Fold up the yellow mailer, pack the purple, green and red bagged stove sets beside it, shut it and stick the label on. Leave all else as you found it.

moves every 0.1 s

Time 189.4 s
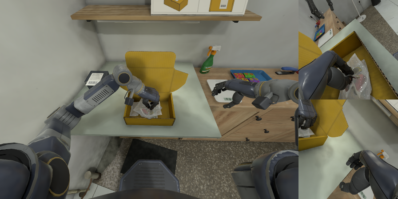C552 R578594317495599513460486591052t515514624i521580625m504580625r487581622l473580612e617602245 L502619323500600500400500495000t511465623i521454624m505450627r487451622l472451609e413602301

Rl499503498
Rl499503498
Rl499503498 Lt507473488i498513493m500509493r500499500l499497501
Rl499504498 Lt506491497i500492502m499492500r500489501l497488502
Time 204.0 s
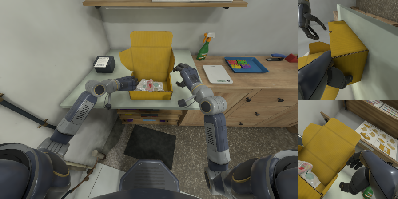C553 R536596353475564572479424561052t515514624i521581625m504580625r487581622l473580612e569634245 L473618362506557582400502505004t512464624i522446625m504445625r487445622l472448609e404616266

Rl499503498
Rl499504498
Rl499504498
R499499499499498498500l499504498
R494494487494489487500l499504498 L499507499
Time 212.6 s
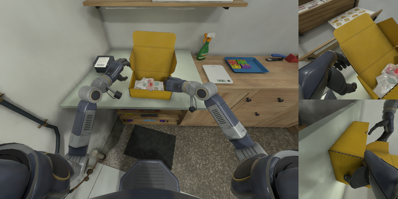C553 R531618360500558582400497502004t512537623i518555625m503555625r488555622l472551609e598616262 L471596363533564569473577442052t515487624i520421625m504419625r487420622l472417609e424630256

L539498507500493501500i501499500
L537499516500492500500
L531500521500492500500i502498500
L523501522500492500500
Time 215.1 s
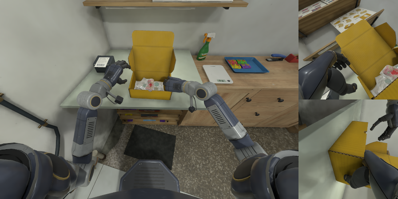C553 R531618360501558582400498503004t512537623i518555625m503555625r488556622l472551609e598616262 L471593357530563572475578443061t515491624i521415626m504415625r487415622l472412609e430633250

L540459497507496497500t501519500i500479499m500477500r500479500l500484495
L545456498508495497500t500518499m500482500l500488495
L544457506508495497500r500490499l500491495
L541458519507496497500i500496499r500495499
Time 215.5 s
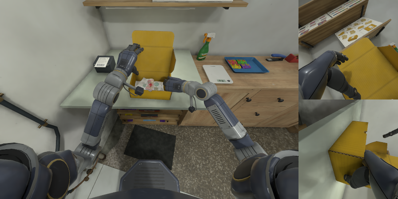C553 R531618360501558582400498503004t512537623i518555625m503555625r488556622l472551609e598616263 L489574358528553580482585450096t515512623i521397625m504394626r487395622l472398604e433630266

L538459530506496498500
L538460534505495499500
L532470535504496499500
L519489538502498499500t501500500
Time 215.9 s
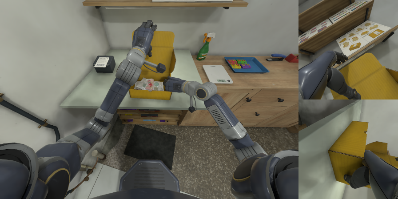C553 R531618360501558582400498503004t512537623i518555625m503555625r488556622l472551609e598616262 L503559373524547585487588455096t515512623i521394624m504394626r487394621l473398604e442617289

L507507533e502492509
L501517517
L498518504t500501500
hold
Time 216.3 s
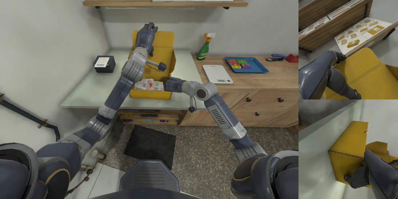C553 R531618360501558582400498503004t512537623i518555625m503555625r488556622l472551609e598616262 L504564379524547585487588455096t516513623i521394624m504394626r487394621l473398604e443617290

L500503500
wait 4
L500502501
hold
hold
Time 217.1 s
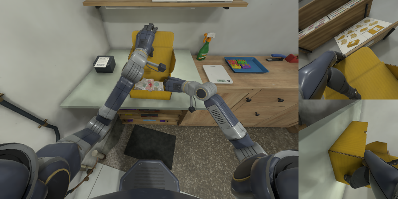C553 R531618360501558582400498503004t512537623i518555625m503555625r488556622l472551609e598616262 L504565379524547585487588455096t515513623i521392623m504394626r487394621l473398604e442617289

Li500502501
hold
L501501500i500503501
L500503493501500500500i500504501
L500506486503500499500
L500509483504500499500i500504501
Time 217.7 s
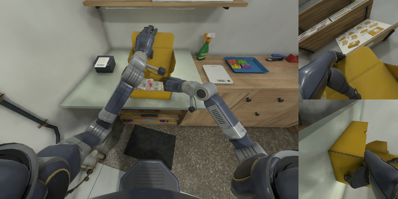C553 R531618360501558582400498503004t512537623i518555625m503555625r488556622l472551609e598616262 L504566375525544587488590458096t516513623i521392623m504394626r487394621l473397603e443620286

L500512483503500499500l499498499
L500515484503500499500i500507502l499498499
L500518486503500499500i500511504
L500521486502500499500i500515505
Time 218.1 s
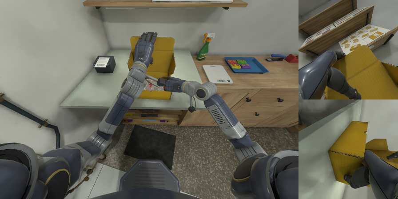C553 R531618360501558582400498503004t512537623i518555625m503556625r488556622l472551609e598616263 L504568368526536590489593465096t516512623i521386621m504394626r487393621l472393600e443627277

L499524486499500500500i500519506
L497528486489499502500i500523507l499504502
R500514501 L494531488479499505500r500501501l499505503
L494523493471500508500l499502501
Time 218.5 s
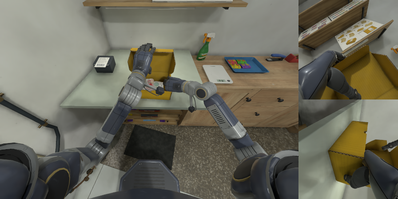C553 R530618360501558582400498503004t512537623i518555625m503555625r488556622l472551609e598616263 L501578360524553582486585449096t516513623i522400626m504394626r487393622l472397603e443630270

L497513497469500509500i499510502l500501501
L500502500486500505500i499511502e498484527
L502491504508500498500i498512503l501499500
L501478509509500498500
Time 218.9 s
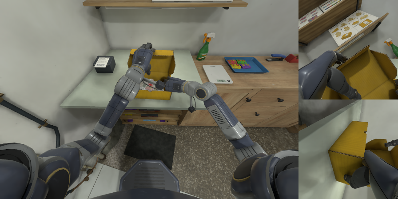C553 R531618360501558582400498503004t512537623i518555625m503555625r488556622l472551609e598616263 L501576360522561576483579442096t516513623i521403627m504394626r487393622l472397603e442625279

L501470513498500501500i499507501
L501476510495500501500i500503500
L501491504i500495499
Li501488498
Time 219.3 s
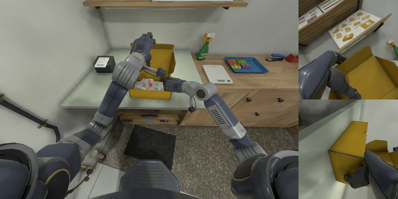C553 R530618360501558582400498503004t512537623i518555625m503555625r488556622l472551609e598616262 L501568363521564574482576438096t516513623i520405627m504394626r487393622l473397603e443618289

L500500500i501488497
Li501492498
Li500497499
hold
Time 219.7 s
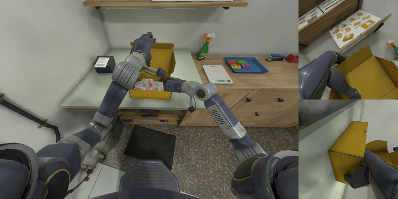C553 R531618360501558582400498503004t512537623i518555625m503555625r488556622l472551609e598616262 L501568363521564574482577438096t516513623i521395625m504394626r487393622l473397603e443618289

L500500500
hold
hold
R501507500500503499500 L492493487498504501500
R501500500500505499500 L484486473495508502500
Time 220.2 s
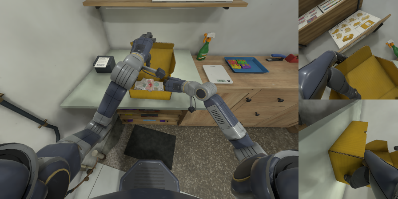C553 R530618359502558581400498504004t512537623i518555625m503556625r488556622l472551609e598616262 L500567360522565572481576438096t516513623i521394624m504394626r487393622l473397603e441618289

R501499500501504500500 L480483466495509502500
L482484467495509502500
L490490478
hold
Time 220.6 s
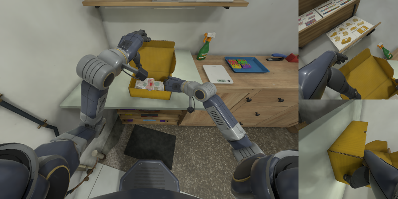C553 R531618359505558581400498508004t513537623i518555625m503556625r488556622l473551609e597617261 L494561347529570565472571436096t516513623i521394624m504394626r487393622l473397603e437614291

L500500499
hold
hold
hold
R499500499 L499500498
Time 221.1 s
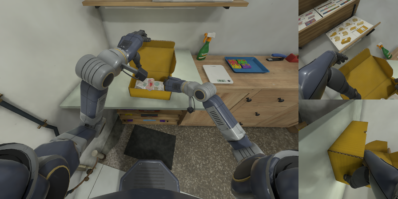C553 R531618359505558581400498508004t513537623i518555625m503556625r488556622l473551609e597617261 L494561347529570565472571436096t516513623i521394624m504394626r487393622l473397603e437614291

R498501498t505533484 L499500497
hold
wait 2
L499499499
R500499499500500500500
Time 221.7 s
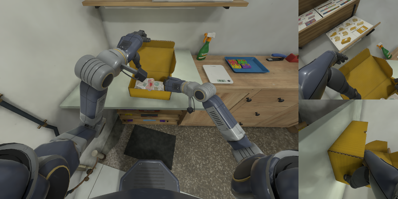C553 R531618359505558581400498508004t513537624i518555625m503556625r488556622l473551609e596617261 L493561347529570565472571436096t516513623i521394624m504394626r487393622l473397603e437614291

hold
hold
hold
Rt503521492i501488495m501494497r500497499 L485508500497506503500t499493501i500506501m500507499r500506500l500506503
Rt500504499i500498499m500499499r500499500 L471516500494512505500t499488501i500512501m500512499r500512500l500510505
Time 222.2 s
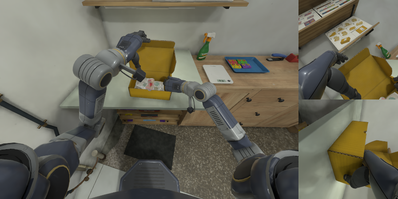C553 R531618359505558581400498508004t513537624i519555625m503556625r488556622l473551609e596617261 L491563347529572563468569435096t515511623i521396625m504396625r487395622l473399604e434614290

Rt500499500i500501500m500501500r500501500l500501500 L464519500493514504500t500487501i500514501m500512500r500511500l500510505
Rt500498500i499502500m500502500r500503500l500503500 L464518499493514504500t500487500i500511500m500513500r500511500l499511503
R499500499t500497500i499503500m500503500r500504500l500505500 L465518499493514505500t500487500i500511500m500513500r500511500l500510501
R499498498t500495500i500506500m500507500r500508500l500508500 L466517500493514505500t500493500i500504500m500507500r500507500l500504500
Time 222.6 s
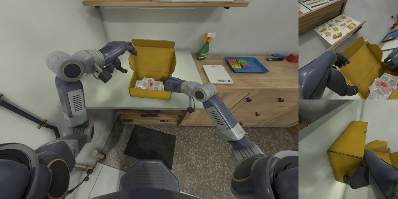C553 R531618359505558581400498508010t513533624i518558625m503558625r488559622l473554609e597617261 L476571347535580548450560437065t515493624i521413626m504413625r487411622l473415609e425617284

R499486494t501487500i501514500m500513500r500514499l499517500 L466518500493514505500t500490500i500504500m500502500r500507500l500501500
R500472488500501501500t502480500i502521500m501520500r500517499l498523501 L467518502493514505500t500498500i500503500m500503500r500503500l500501500
R506459477494504506500t502476500i502523500m501523500r500521500l498527500 L475518511495514505500t500498500i500504500m500504500r500504500
R515451470486507512500t501479500i502522500m501517500r500517501l500521499 L482518521496514505500t501491499i500505500
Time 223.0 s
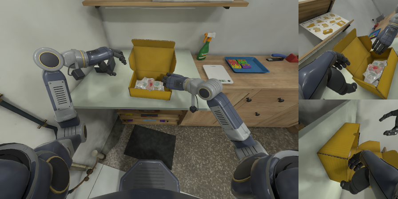C553 R532607353505561579401495511052t515513624i520580626m504580626r488579622l471580610e599615263 L463580348538587532433550445054t515487624i521418626m504418625r487417622l473417609e419615282

R523447477478505519500m500514500r500515500l502512498 L487519527497514505500t501477496i500511498m500506499
R527445490473501524500l502507497 L489519529497514505500t500502500i500500499m500501500
R524442504471493528500 L490518530497513505500i500496500
R519438512472487530500l500503499 L490517529498512505500
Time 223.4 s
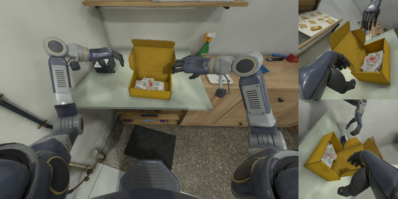C553 R541585347481584551407468518078t515500624i521593626m504593626r488593622l473592608e606601273 L457588361537591519419542458046t515482624i521421625m504421625r487419622l473417609e416607289

R510440523478485528500e495460541 L498514521499510504500m500499500
R500448534485486525500e485462544 L510510511499507503500
R490464541490489519500e476469541 L511506504
R482481542494493513500e471475537 L505502500500501500500
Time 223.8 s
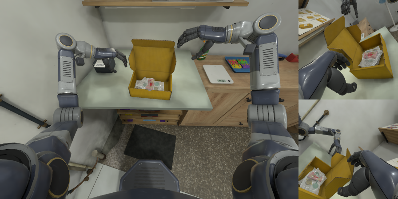C553 R540563360443580521421440512079t515500624i521594626m504593626r488593622l472595607e600585290 L459593367535593514413537467052t515487624i521419625m504420625r487419622l473417609e417602294

R476498540498497507500e471482530 L500500498500500500500
R472511538e472488523
R476518522
R484519500 L500499499
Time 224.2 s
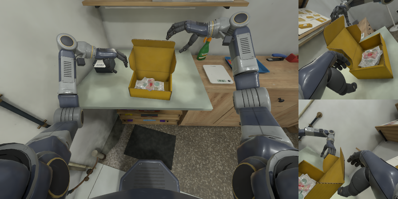C553 R530565374438576517424436511079t515500624i521594626m504593626r488593622l472595607e590580300 L459593366535593514413537467052t515487624i521419625m504420625r487419622l473417609e418602293

R493514490
hold
R500502498500500500500i500499500
hold
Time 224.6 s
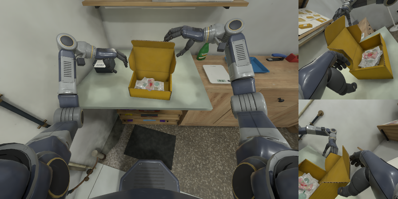C553 R528569372438576518424436511079t515500624i521594625m504593626r488593622l472595607e590584298 L459593367535593514413537467052t515487624i521419625m504420625r487419622l473417609e417602294

hold
hold
R501499498
L501498499
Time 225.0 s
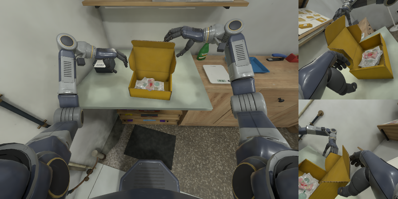C553 R528569372438576518424436511079t515500624i521594625m504593626r488593622l472595607e590584298 L459593367535593514413537467052t515487624i521419625m504420625r487419622l473417609e418602294

hold
hold
R497500499500501500500 L506500500500501500500
R494500499500502500500 L512499501500503500500
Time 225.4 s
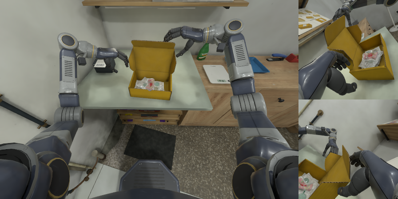C553 R527569372438576518424436512079t515500624i521593625m504593626r488593622l472595607e590585298 L461593367535593513413537468052t515487624i521419625m504420625r487419622l473417609e418602294

R492501500500503500500 L515499502500503500500
R492502499500503500500 L514500502500503500500
R493505492 L509502499
R495509485 L505502495
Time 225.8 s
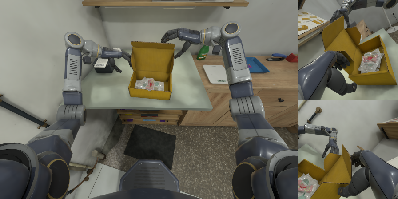C553 R524571371439576520425436514079t514499624i521594625m504593626r488593622l472595607e590587297 L466594367535593512412537471052t515487624i521420625m504420625r487419622l473417609e420601296

R496511482501501500500 L502504493
R496512481502501500500e507517486 L500505493
R496511481503502499500 L499506493
R497511480504503499500t501502500 L499506493
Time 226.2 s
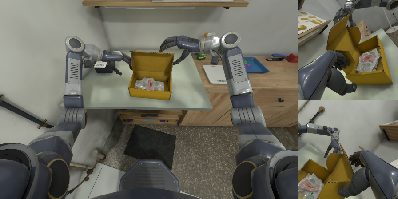C553 R523575363440576525425436514080t514499624i521595625m504593626r488593622l472595607e593595291 L466596365536593512412537471052t515487624i521420625m504420625r487419622l473417609e420604294

R496512479508506498500i501497500 L499506493
R496512479511510497500t502502501 L499507494
R496512479512511497500i501496501 L499507494
R496513480511510497500i500496501 L499507495m500499500
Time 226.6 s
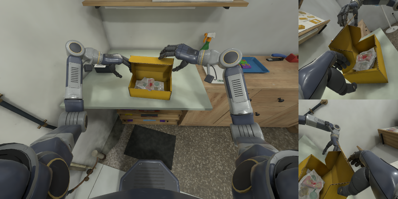C553 R522579355447572545425435514079t515501625i521596625m504593626r488593622l472595607e595607280 L466599363536593512412537471052t515487624i521420625m504420625r487419622l473417609e420607292

R495514480511509497500t501501500i500495501 L499508495m500499501
R495514481510508497500i500496501r500498500l500498501e495524472 L499508496
R496515482509507498500t500505501i500495501m500499500r500495500l500496502e493522472 L498507497
R497516483508507498500t500507501m500498500e488523472 L497507497
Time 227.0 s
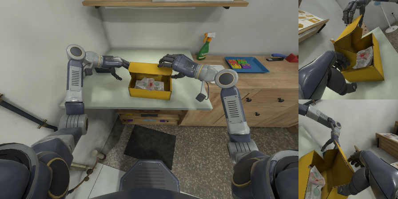C553 R521585348454565561425435514076t515503625i521594625m504593626r488590622l472592608e592618267 L465603361536593512412537471053t515487624i521420625m504419626r487419622l473417609e420609290

R497516484507507497500l500497501 L497508496
R497515485506506498500t500503500i500495501 L497507497
R498509490504503499500t500502500 L498504498
Ri500496500m500499500r500499500
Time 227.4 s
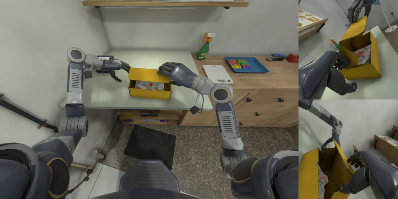C553 R520589343460561569425435514070t515507625i520592626m504592626r488589622l472590609e586626256 L464605361536593512412537471053t515487624i521420625m504419626r487419622l473417609e421611288

R500501500500500499500t500493499i501501500m500502500r500505500l500505498
Rt500492499i501502500
Ri501501500
Rt500498499i500500499
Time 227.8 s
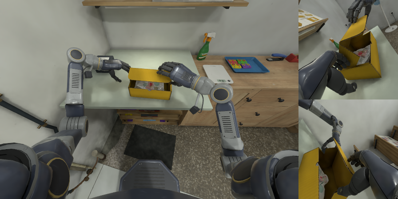C553 R520589343460561569425435514080t515500625i521594626m504593626r488593622l472595607e586626256 L464605361535593512412537471053t515487624i521420625m504419626r487419622l473417609e420611288

hold
hold
Ri501498500
hold
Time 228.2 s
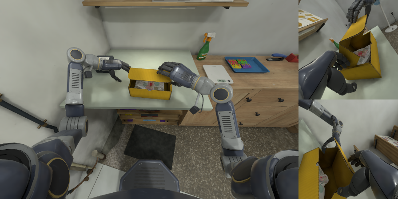C553 R520589343460561569425435514079t515500624i521595625m504593626r488593622l472595607e586626256 L464605361535593512412537471053t515487624i521420625m504419626r487419622l473417609e421611288

Ri501498501 L499492499500498500500t500506500i500494500m500495499r500495500l500494500e496496501
L495470500499491502500t500508500i500492500m500492499r500492500e491488506
Ri500497501 L492449502499485504500
L491440502498483504500
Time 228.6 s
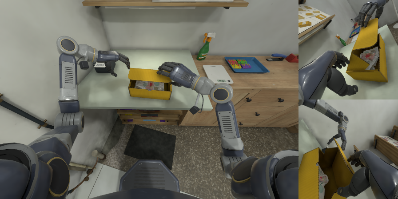C553 R520589343460561569425435514079t515500624i521594625m504593626r488593622l472595607e586626256 L462590362530594515416534457067t515494624i521412625m504412625r487411622l473411609e417606291

L499445499497481504500l500499500
L523460493495473506500
L545474486493466507500l500499500
L556480483492462506500
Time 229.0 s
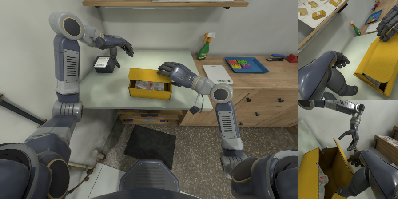C553 R520589343460561569425435514079t515500624i521594625m504593626r488593622l472595607e586626256 L473574358514598516440522423068t515495624i521412625m504411625r487411622l473410609e419596299

L556485484492463505500
Ri501497501 L549496485492468505500
L540507486490474504500e531472518
L533517487489480503500e520474512
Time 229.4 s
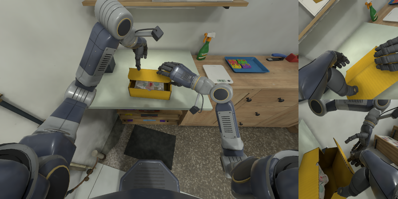C553 R520589343460561569425435514079t515500624i522594626m504593626r488593622l472595607e585626256 L492574352501600506479506402068t515495624i521412625m504411625r487411622l473410609e433583309

Ri500496500 L525522490490485502500e511481507
L513523496492492501500e500492502
L503520501495498500500e493499499
L499517502499500500500e491506497
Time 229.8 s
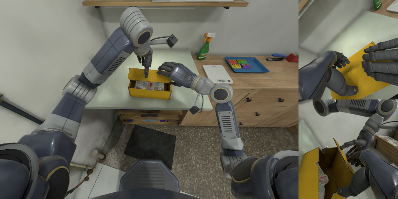C553 R520590343460561569425435514079t515500624i522593625m504593626r488593622l472595607e585626256 L498584350499600496490496401069t515495624i521412625m504411625r487411622l473410609e434578311

L499513501502500500500e494508497
Ri500499500 L500507500
Ri500502500
hold
Lt500497500
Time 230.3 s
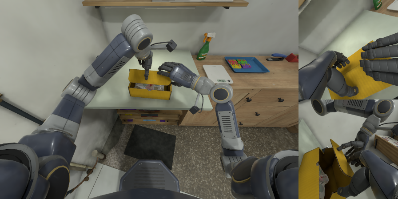C553 R520590343460561569425436514078t515500624i521592626m504593626r488593622l472595607e585626256 L498586351499600498490498401070t515497624i521412625m504411625r487411622l473410609e433579310

R503496498496497500500t500495501i500506500m500505500r500505500l500504498
R513487496484488502500t500492501i500509500m500508500r500508500l500506497
R524481500474484503500 Lt500497501
R533488519475495498500 L500501500t500497501
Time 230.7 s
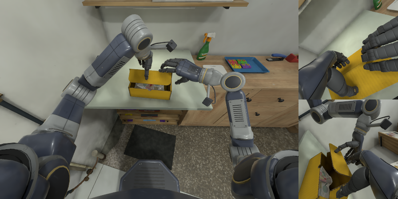C553 R525586342451573548424437517094t515492624i522602626m504600626r488600622l472600604e595616265 L498586351499600498490498401070t515496624i521412625m504411625r487411622l473410609e433580310

R537500539481507492500e526457530 Lt500496501
R537507548483513489500
R534510548484515488500
R519513544485513488500
